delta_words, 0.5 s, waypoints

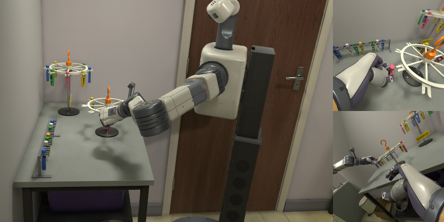R 56 674 1667, -7 20 -98, -98 -18 3, 44, tips 15 17 124, 24 76 125, 7 76 126, -10 40 66, -21 39 60. L -191 632 1442, -9 78 62, 99 0 13, 5, tips 15 -33 124, 16 -62 126, 7 -45 63, -10 -43 56, -22 -41 51. Base. Camera 748, 3 36 93, 100 -10 0

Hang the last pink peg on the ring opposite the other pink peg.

R right 0 close 1t500500500i499500500m500501500r500500500l500500500 L right 2 up 1 away 3 tipaway 3 ccw 3 close 5t502490497i500508498m500500501r501501501l501501501 B500500500
